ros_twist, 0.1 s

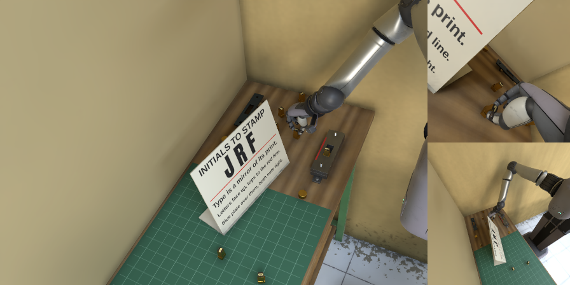R 461 -312 37, 0 0 -100, 97 -25 0, 3, tips 13 27 104, 13 50 105, 5 37 61, -8 34 54. Base. Camera 136 542 1023, 40 -54 -74, -87 -47 -13

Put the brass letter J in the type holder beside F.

twist: {linear: {x: -0.068, y: 0.018, z: 0.167}, angular: {x: 0.01, y: 0.00, z: -0.73}}
gripper: {position: 0.000}
thumb: {thumb_x: 0.000, thumb_y: 0.000, thumb_z: 0.000}
index: {index_x: 0.000, index_y: 0.000, index_z: 0.000}
middle: {middle_x: 0.000, middle_y: 0.001, middle_z: -0.011}
ring: {ring_x: 0.000, ring_y: 0.000, ring_z: 0.000}
cmd_vel: {linear: {x: 0.000, y: 0.000}, angular: {z: 0.00}}
